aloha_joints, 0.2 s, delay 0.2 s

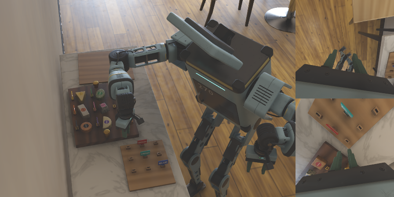R joints 109 36 -83 95 -94 95 -55, 527 -176 100, 0 -1 -100, 91 41 0, 19. L joints -27 92 67 132 102 -101 -98, 328 391 182, 0 0 -100, 59 -80 0, 48. Torso joints 427. Base. Camera 1306 750 1441, -52 -52 -68, -72 70 1
[-0.465, 1.607, 1.168, 2.310, 1.774, -1.761, -1.717, 0.44, 1.902, 0.623, -1.449, 1.665, -1.647, 1.651, -0.956, 0.17, 0.427, 0.000, 0.000, 0.000]

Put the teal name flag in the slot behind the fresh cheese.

[-0.465, 1.607, 1.168, 2.310, 1.775, -1.761, -1.716, 0.44, 1.910, 0.386, -1.482, 1.608, -1.657, 1.637, -1.289, 0.17, 0.427, 0.000, 0.000, 0.000]
